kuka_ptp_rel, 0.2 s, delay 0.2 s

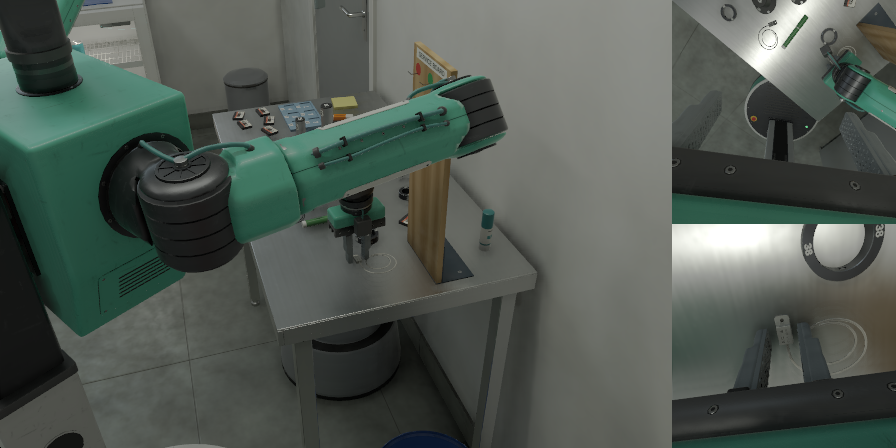R joints 94 20 -128 97 -91 54 13, 545 -87 17, -1 -1 -100, 89 -45 0, 25. L joints 128 23 -104 81 -56 98 -124, 594 96 515, 0 0 -100, 0 -100 0, 110. Torso joints 674. Camera -253 -788 821, 60 57 -56, 67 -74 -3

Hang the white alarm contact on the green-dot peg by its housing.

R: PTP_REL {A1 -0.21, A2 -0.10, A3 0.02, A4 -0.23, A5 -0.04, A6 -0.03, A7 -0.06}
L: PTP_REL {A1 -0.06, A2 -0.04, A3 -0.02, A4 -0.11, A5 -0.02, A6 0.01, A7 -0.07}
